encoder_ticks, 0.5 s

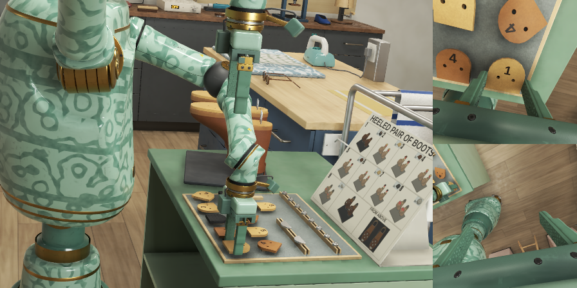R joints 13 130 10 122 164 -100 61, 319 -352 432, 0 0 -100, 0 -100 0, 110. L joints 79 -2 -110 80 100 -81 122, 389 -61 30, -1 0 -100, 20 -98 -1, 57. Torso joints 368. Base. Camera 160 -1557 702, 11 95 -28, 99 -8 10
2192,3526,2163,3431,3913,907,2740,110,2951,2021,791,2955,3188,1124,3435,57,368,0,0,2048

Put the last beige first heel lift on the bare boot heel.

2191,3527,2164,3431,3913,907,2740,110,2996,2071,802,3028,3214,1104,3446,47,368,0,0,2048
